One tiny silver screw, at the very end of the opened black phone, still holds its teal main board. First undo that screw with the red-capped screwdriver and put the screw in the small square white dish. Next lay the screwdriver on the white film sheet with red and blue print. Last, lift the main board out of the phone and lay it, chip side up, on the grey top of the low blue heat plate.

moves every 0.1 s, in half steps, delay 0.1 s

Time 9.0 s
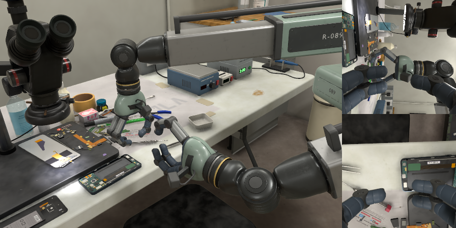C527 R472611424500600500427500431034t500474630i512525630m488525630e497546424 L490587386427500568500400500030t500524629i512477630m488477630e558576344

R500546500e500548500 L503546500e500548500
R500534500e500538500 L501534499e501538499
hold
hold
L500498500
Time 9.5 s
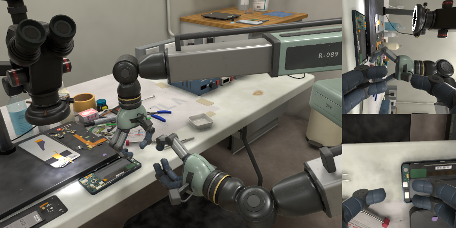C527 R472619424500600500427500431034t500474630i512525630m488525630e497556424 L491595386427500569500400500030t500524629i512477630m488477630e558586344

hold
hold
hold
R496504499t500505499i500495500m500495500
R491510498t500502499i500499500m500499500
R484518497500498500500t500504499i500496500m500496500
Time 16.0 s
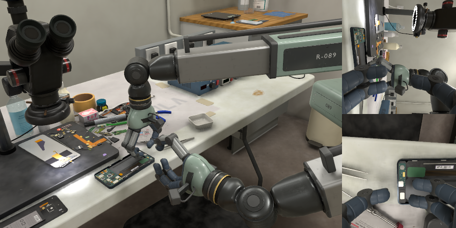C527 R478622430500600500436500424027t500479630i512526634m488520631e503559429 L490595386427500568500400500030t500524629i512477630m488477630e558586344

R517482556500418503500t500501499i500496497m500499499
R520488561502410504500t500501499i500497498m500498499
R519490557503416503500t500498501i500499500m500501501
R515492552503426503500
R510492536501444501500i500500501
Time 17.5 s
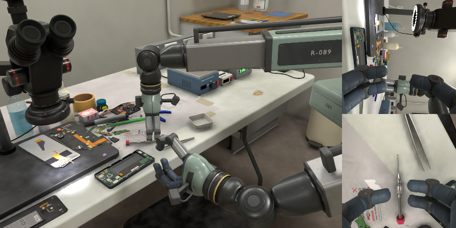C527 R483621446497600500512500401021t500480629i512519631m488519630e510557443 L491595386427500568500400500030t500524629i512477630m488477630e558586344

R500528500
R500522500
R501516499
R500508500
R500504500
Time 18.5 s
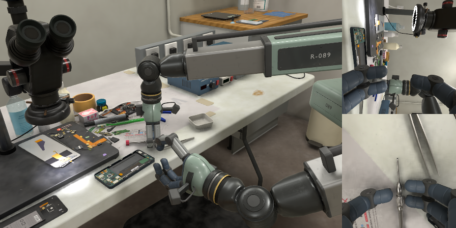C527 R483627447497600500512500401014t500484629i512515631m488514630e510562444 L491595386427500568500400500030t500524629i512477630m488477630e558586344

Rt500503500i500495500m500495500
Rt500503500i500495500m500495500
Rt500504500i500495500m500495500
Rt500499500i500495500m500499500
Rt500501499i500499499m500499499
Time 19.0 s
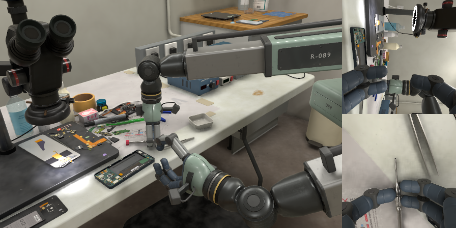C527 R483627447497600500512500401005t500487630i512509631m488509631e510562444 L491595386427500568500400500030t500524629i512477630m488477630e558586344

Rt500503497i500498498m500498498
Rt500506496i500498497m500497497
Rt500505497m500497498
Rt500505498i500496498m500496498
hold
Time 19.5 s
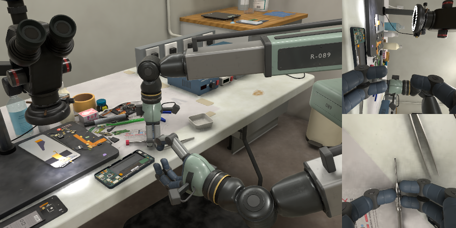C527 R483627447497600500512500401004t500488629i512509630m488509630e510562444 L491595386427500568500400500030t500524629i512477630m488477630e558586344

hold
R501492499
R501484499
R501470499
R498458496
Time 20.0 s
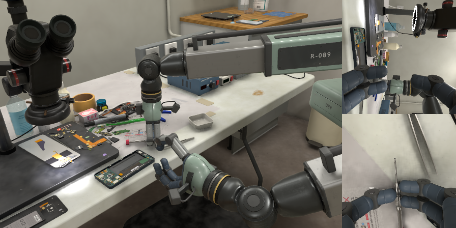C527 R483625446497600500512500401004t500488629i512509630m488509630e510561443 L491595386427500568500400500030t500524629i512477630m488477630e558586344

R497454479500492500500
R493456456501482499500
R491458433501470499500
R489462417501464499500
R488464411501462499500
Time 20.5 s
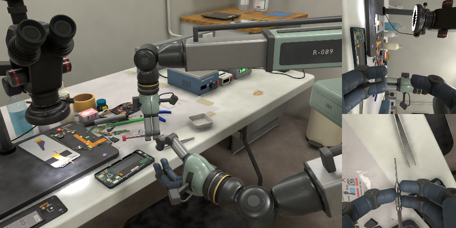C527 R482616438497600500524501403004t500488629i512509630m488509630e509554438 L491595386427500568500400500030t500524629i512477630m488477630e558586344

R488464409501462499500
R488464409501460499500
R487464407500460497500
R487464407500460497500
R488464409500462497500
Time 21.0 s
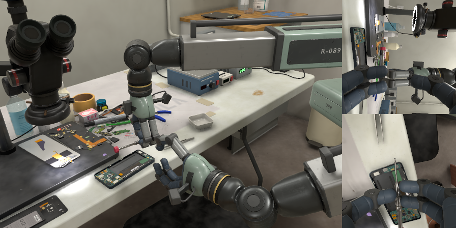C527 R479608418499600500552501415004t500488629i512509630m488509630e505548421 L491595386427500568500400500030t500524629i512477630m488477630e558586344

R490468418499466499500
R491470430499470499500
R493478448500478500500
R495486463500484500500
R498492482
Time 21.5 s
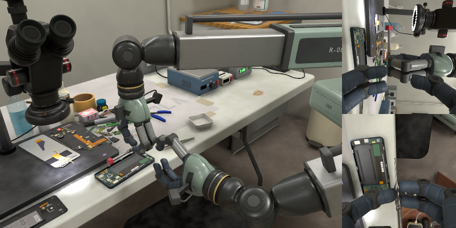C527 R477602402500600500570500429004t500488629i512509630m488509630e502542407 L491595386427500568500400500030t500524629i512477630m488477630e558586344

hold
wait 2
L494500500
L487504502499500501500t500498499i500502499m500502499
L472508504t500501500i500500501m500500501
L458514508497500503500t500498499i500502499m500502499
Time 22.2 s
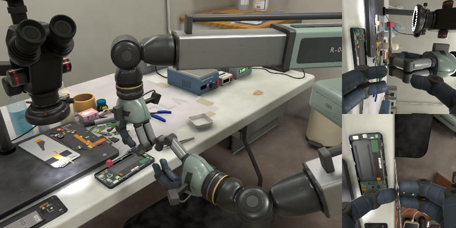C527 R477602401500600500572500431004t500488629i512509630m488509630e502542405 L490596386427500568500400500030t500524629i512477630m488477630e557586344

L442518510t500496499i500504499m500504499
L433522512496498502500t500493498i500505498m500505498
L434520513496498502500t500501501i500499501m500499501
L441518517t500503502i500499501m500499501
L454510518
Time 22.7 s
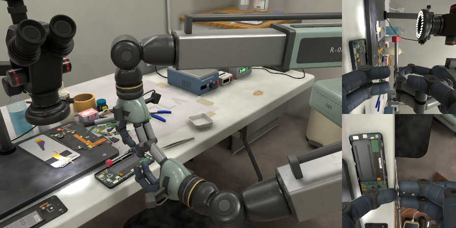C527 R477602401500600500572500431004t500488629i512509630m488508630e501542405 L477600388427500568502400502021t500519628i512481629m488481629e545590346

L466504520
L476498521
L480498519
L485498514
L490498508
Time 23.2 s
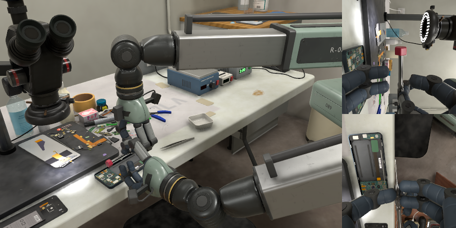C527 R477602401500600500572500431004t500488629i512509630m488508630e502542405 L469601393427500568502400503026t500522630i512479630m488479630e537592351

L497498503
hold
Lt500494500i500505500m500505500
hold
hold
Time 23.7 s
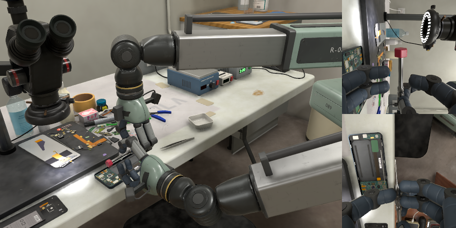C527 R477602401500600500572500431004t500488629i512509630m488508630e501542405 L468601394427500568502400503022t500520630i512481630m488481630e536592351

Lt500497500i500505500m500505500
Lt500498500i500505500m500505500
Lt500497500
Lt500497500i500505500m500505500
Lt500496500i500505500m500505500
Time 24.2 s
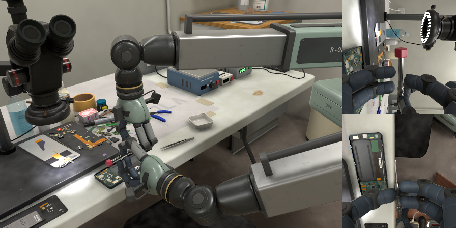C527 R477602401500600500572500431004t500488629i512509630m488508630e501542405 L468601394427500568502400503010t500515630i512488630m488488630e536592351

Lt500496500i500505500m500505500
Lt500496500i500505500m500505500
Lt500496499i500505500m500504500
Lt500499498i500501499m500501499
Lt500498497i500501498m500501498
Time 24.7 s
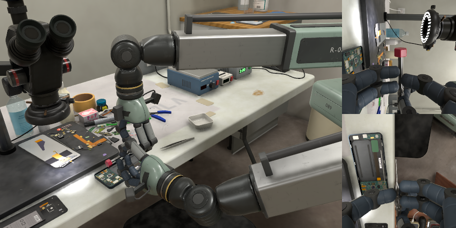C527 R477602401500600500572500430004t500488629i512509631m488508630e501542405 L468601394427500568502400503001t500511630i512493631m488493631e536592351

hold
Lt500496498i500504498m500504498
Lt500495499m500504499
hold
Lt500495498i500505498m500505498
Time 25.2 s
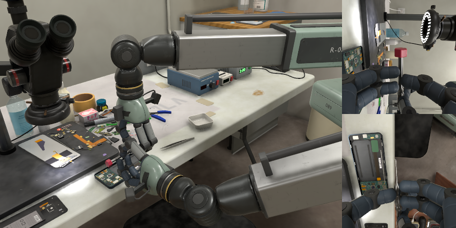C527 R477602401500600500572500430004t500488629i512509631m488508630e502542405 L468601394427500568502400503001t500511629i512493631m488493631e536592351

Rt500503498i500497498m500497499 Lt500494497i500506497
Rt500501500i500499500m500499500 Li500506496m500506497
Rt500499500i500501500m500501500
Rt500497500i500503500m500503500
Rt500495500i500505500m500506500
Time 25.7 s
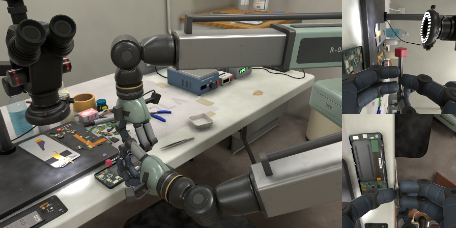C527 R477602401500600500572500430006t500486630i512509631m488509630e502542405 L468601394427500568502400503001t500511630i512493631m488493631e536592351

Rt500487500i500514500m500514500
Rt500489500i500512500
Rt500494500 L500498500
hold
Rt500501500
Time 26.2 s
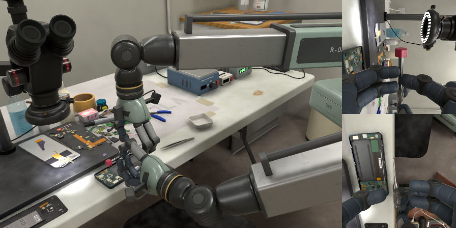C527 R477602401500600500572500431030t500475630i512522631m488522630e502542405 L468601394427500568502400503001t500511630i512493631m488493631e536592351

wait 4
R501492499t500498500i500502500m500502500
R501482499
R501464499
R500448500
R500436500500504500500
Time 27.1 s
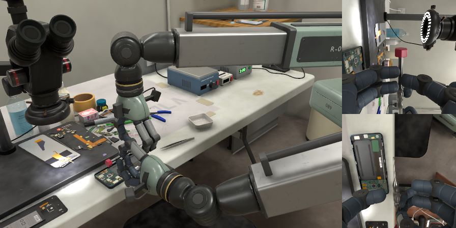C527 R477599401500600500572500431034t500474630i512524631m488525631e502540405 L468601394427500568502400503001t500511630i512493631m488493631e536592351

R500430500500512500500 L500498500499500501500
R499438501500534500500 L500498503493500507500
R497450500500558500500 L499496504485500514500i500506496m500507495
R493470502500586500500 L500494508470500527500
R493482502500608500500 L498490511458500540500
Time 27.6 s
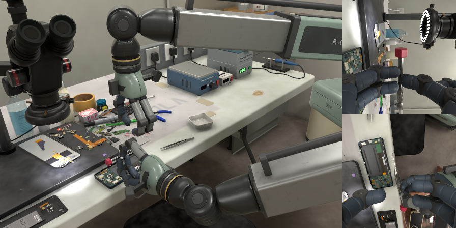C527 R476586401500600500558500419034t500474630i512525631m488525631e501528405 L468601394427500568506400506001t500511630i512493631m488493631e536592351

R492492503500624500500 L498488517443500554500
R492496500500630500500 L495486520434500562500
R490498502500632500500 L494486522427500566500
R492498500500632500500 L494486522426500568500
R492498503500632500500 L495486520427500569500
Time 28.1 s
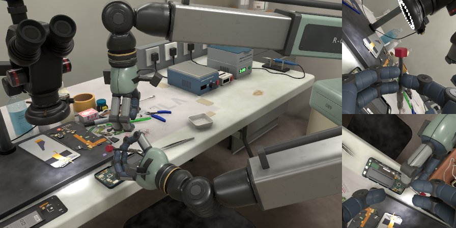C527 R474584401500600500472500404034t500474630i512525631m488525631e499527405 L467599398427500568542421546001t500511630i512493631m488493631e536590355

R493496502500632500500 L497486521428500567500
R492496503499632501500 L497488519434500562500
R490496502499632501500 L498490517441500554500
R490496502499632501500 L498492511455500541500
R492496500500632500500 L498494509470502527500
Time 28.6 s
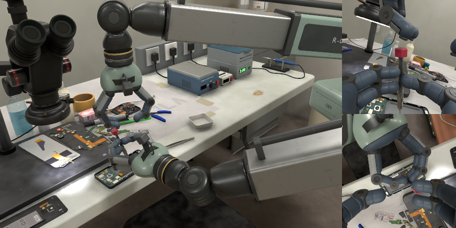C527 R472584402500600500402500483034t500474630i512525631m488525631e497526406 L466597403426500568567487573001t500511630i512493631m488493631e535588359

R492496500500632500500 L499496504484502515500
R492498500500632500500
R492498503500632500500
R492498503500632500500
R492496503500632500500
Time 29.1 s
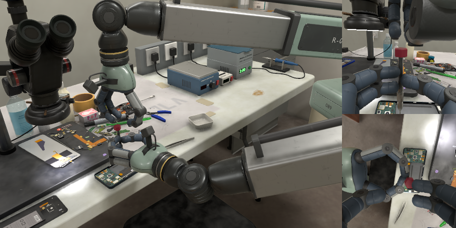C527 R470584402500600500426500567034t500474630i512525631m488525631e495526406 L466596404427500568568501573001t500511630i512493631m488493631e534588359

R492496500500632500500
R492496500500632500500
R492496500500630500500
R493496502501620501500
R493496502501604501500
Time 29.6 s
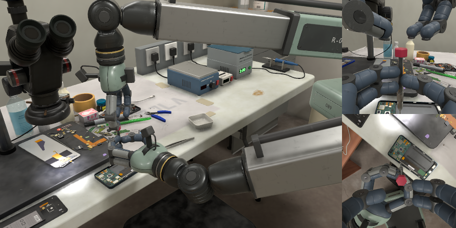C527 R468583402500600500517500598034t500474630i512525631m488525631e493526406 L466596404427500568568500573001t500511630i512493631m488493631e534588359

R496498502500578500500
R497498500500552500500
R500498500500526500500
hold
R500498500500502500500
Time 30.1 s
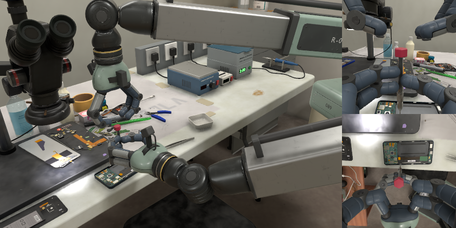C527 R467583403500600500567500574034t500474630i512525631m488525631e492525406 L466596404427500568568500573001t500511630i512493631m488493631e534588359

R500498500
hold
R500500500t500502500
R497506500t500504499i500497499m500498499
R496516502500498500500t500503500i500497500m500497500
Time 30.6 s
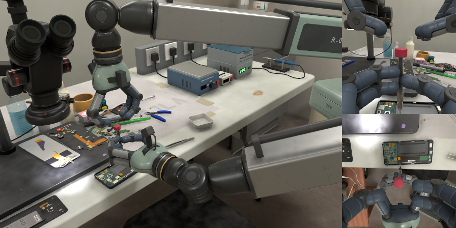C527 R467583403500600500568500573033t500475630i512525631m488525631e491525406 L466596404427500568568500573001t500511630i512493631m488493631e534588359

R494524503t500503499i500497499m500497499
R496528502t500506497i500495498m500495498
R499522501t500498500i500499500m500500501
R500516500t500501500i500498500m500498500
Rt500497502i500502501m500501501
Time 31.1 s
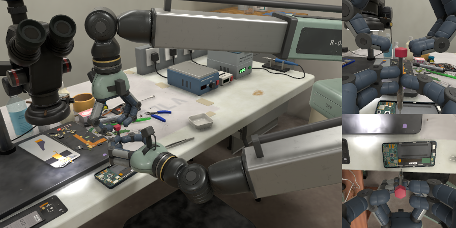C527 R466589403500600500568500574026t500478628i512520630m488521630e490530407 L466596404427500568568500573001t500511630i512493631m488493631e534588359

hold
R501500499
Rt500505500i500496500m500496500
Rt500506500
hold
Rt500503500i500496500m500496500
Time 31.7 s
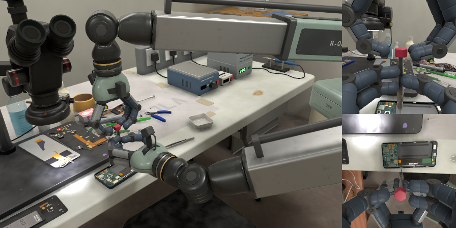C527 R466590403500600500568500574021t500481629i512519630m488519630e490531407 L466596404427500568568500573001t500511630i512493631m488493631e534588359

Rt500502500i500496500m500496500
Rt500502500i500496500m500496500
Rt500503500i500496500m500496500
Rt500503500i500496501m500496501
Rt500504500i500496501m500496501
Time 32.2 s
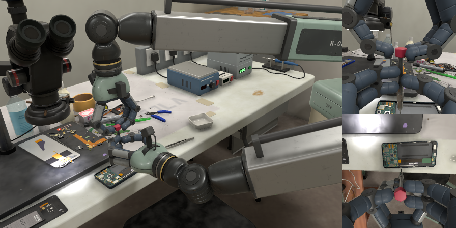C527 R466590403500600500568500574012t500485630i512514630m488514630e491531407 L466596404427500568568500573001t500511630i512493631m488493631e534588359

Rt500504500i500495500m500495500
Rt500499500i500495500m500500499
Ri500494499m500501499
Ri500494499
Rt500505498i500498498m500496499
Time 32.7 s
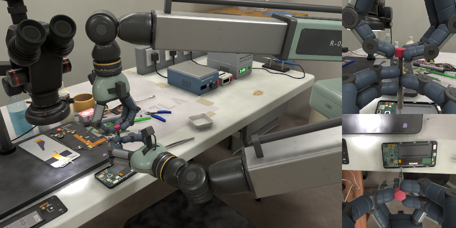C527 R466589403500600500568500574008t500486630i512509632m488511631e491531407 L466596404427500568568500573001t500511630i512493631m488493631e534588359

Rt500508496i500496497m500493498
Rm500494498
Rt500507496i500495496m500495497
hold
Ri500494497m500494498
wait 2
Lt500497499i500504498m500504498
Lt500501500i500501500m500501500
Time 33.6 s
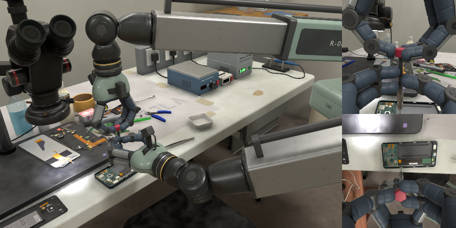C527 R466590403500600500568500574004t500488629i512508631m488509630e490531407 L466596404427500568568500573001t500511630i512493631m488493631e534588359

Lt500502500i500498500m500498500
Lt500505500i500495500m500495500
Lt500510500i500488500m500487500
Lt500508500i500489500
Lm500492500
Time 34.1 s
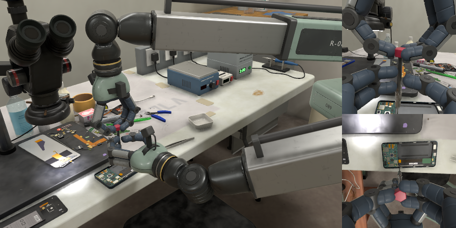C527 R466590403500600500568500574004t500488629i512508631m488509631e490531407 L466596404427500568568500573010t500515630i512489631m488488631e534588359

hold
hold
hold
Ri500495497m500494496 Lm500501500
hold
hold
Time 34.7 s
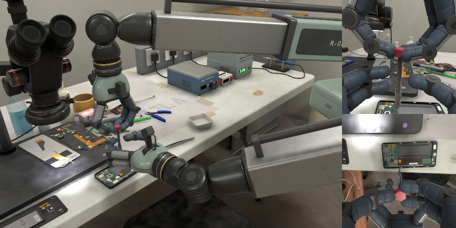C527 R466590403500600500568500574004t500488629i512508631m488509631e491531407 L466596404427500568568500573023t500521630i512481631m488480631e534588359

L507498493t500510500i500489500m500489500
L515498486t500515505i500477513m500477513
L530498473t500519512i500481513m500480513
L539500463t500516513
R496498499500506503500 L536506457i500494504m500494504
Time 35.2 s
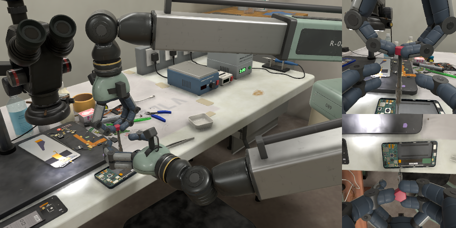C527 R466590403500600500568500574004t500488629i512508631m488509630e491531407 L468596402427500568568500573054t500534635i512463641m488463641e536588357

R489500498499514504500 L523516459
R477504496499528507500 L507528466
R467508492498540509500 L493536469
R460512491496548510500 L486540474
R460514491496550510500 L483542474500502500500
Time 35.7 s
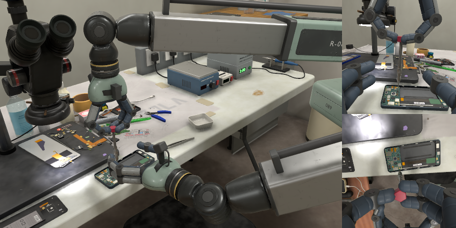C527 R462590403497600500577503563004t500488629i512508631m488509630e489532406 L472601393427500568568500573070t500544644i512457645m488457645e540591350

R471514493496536507500 L483538477
R487514496499520504500 L485532481
L491522486
R500504500 L494514489
hold
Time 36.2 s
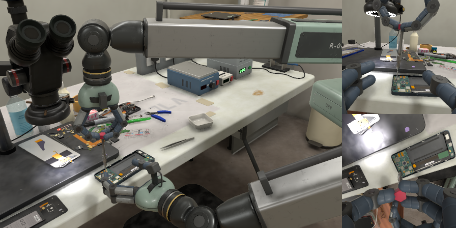C527 R457594401492600499590507543004t500488629i512508631m488509630e486535405 L469609388428500569569500572070t500544644i512457645m488457645e536598346

R500498500
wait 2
R500500500499500501500
R499502499i500496498m500494496
R499504499
R499504499500500503500
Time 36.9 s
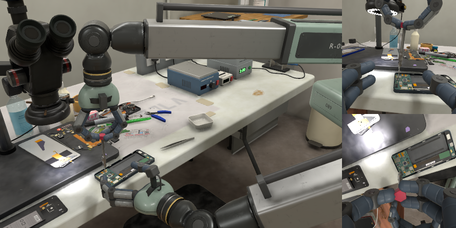C527 R456594401491600499590508543004t500488629i512508631m488509630e487535406 L468610388428500569569500572070t500544644i512457645m488457645e536599345

hold
R500500500
hold
hold
R500498503
hold
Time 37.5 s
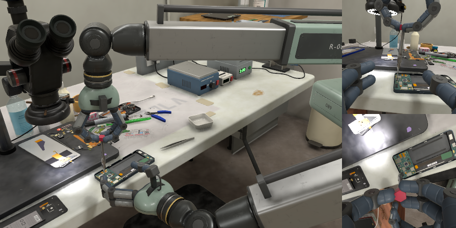C527 R456595401490600499590509543004t500488629i512508631m488509630e487536406 L468610388428500569569500572070t500544644i512457645m488457645e536599346

R499500504
hold
R499498501
hold
hold
hold
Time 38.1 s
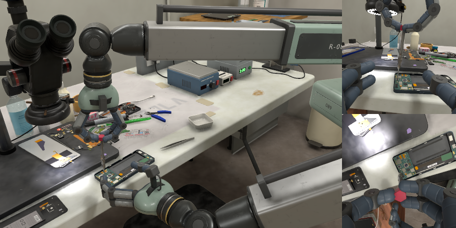C527 R456595402490600499590509543004t500488629i512508631m488509630e487536406 L468610388428500569569500572070t500544644i512457645m488457645e536599346

R503500500
hold
R503504500499500501500
R501504499499496501500
R501504499501478501500
R501502499506452500500
R503502497510418501500m500493496
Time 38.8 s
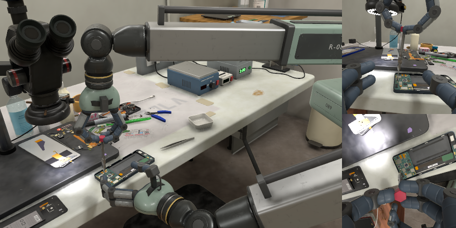C527 R456596402490599498588510546004t500488629i512508631m488509629e487537406 L468610388428500569569500572070t500544644i512457645m488457645e536599346

R503500497511390502500t500507497i500495498
R503500497514374502500t500508496i500494497m500492495
R503500497514368502500t500509496
R503502497514366502500
R504502498514366502500
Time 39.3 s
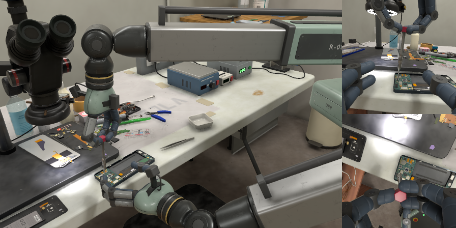C527 R456596401489599499529504596003t500488629i512508631m488509629e488537406 L468610388428500569569500572070t500544644i512457645m488457645e536599346

R503502500514366502500
R501500501514366502500
R501500501513368501500
R501500501513368501500
R501502501514368502500
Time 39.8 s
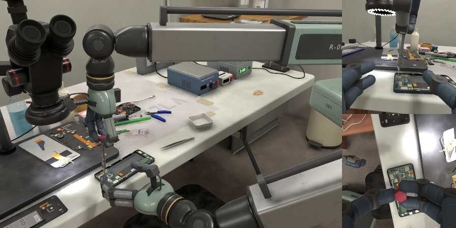C527 R457596401489599499433494574003t500488629i512508631m488509629e488537406 L468610388428500569569500572070t500544644i512457645m488457645e536599346

R501500501514366502500
R501500501514366502500
R501500501516366501500
R500500500514368502500
R500500500514368502500
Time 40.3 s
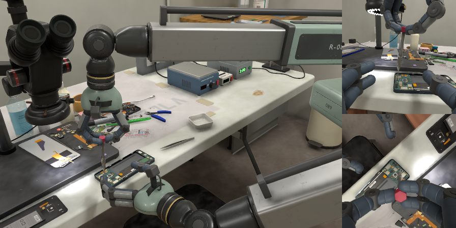C527 R457596401490599498402490482003t500488629i512508631m488509629e488537406 L468610388428500569569500572070t500544644i512457645m488457645e536599346

R500500500514368502500
R500500500514366502500
R500500500514366502500
R500500500514366502500
R500500500514368502500
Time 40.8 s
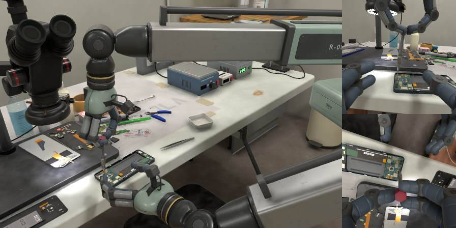C527 R457596401490599499465495407003t500488629i512508630m488509629e488537406 L468610388428500569569500572070t500544644i512457645m488457645e536599346

R500500500514368502500
R500500500514368502500
R500500500514370502500
R500500500511390502500
R500500500509414502500
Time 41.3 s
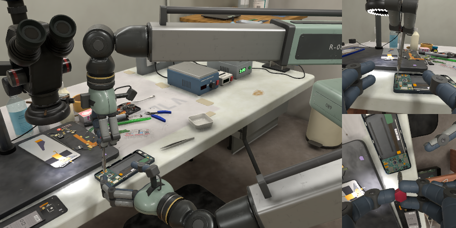C527 R457596402490599499560505421003t500488629i512508630m488509629e488537406 L468610388428500569569500572070t500544644i512457645m488457645e536599346

R500500500506448500500
R500498500503476500500
R500494500
R500492500500504500500
R500490500497524500500t500505497i500496498m500494496
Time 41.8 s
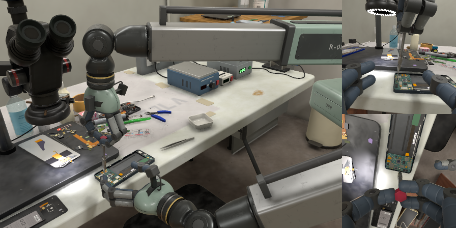C527 R457596402490599499587508451003t500488629i512508631m488509629e488537406 L468610388428500569569500572070t500544644i512457645m488457645e536599346

R500492500494548500500m500494497
R501496499490582499500
R501498499489610498500t500506497
R501498499487626499500i500495498
R500498500487632499500t500507496i500494497m500493496
